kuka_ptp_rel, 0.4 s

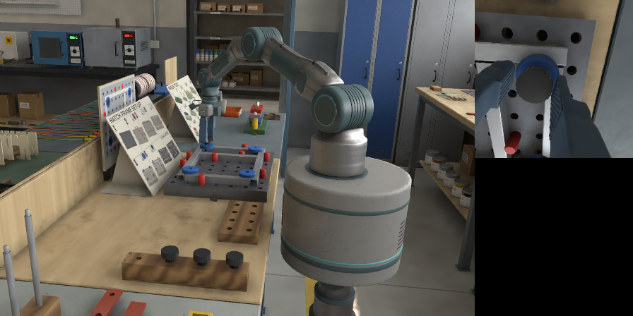R joints 32 64 56 0 60 143, 648 -388 100, 0 0 -100, 8 -100 0, 47. Torso joints 254. Base. Camera -217 1200 598, 40 -86 -31, -90 -43 2

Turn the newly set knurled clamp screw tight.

PTP_REL {A1 -1.26, A2 1.14, A3 -2.43, A4 0.08, A5 0.93, A6 -47.75}
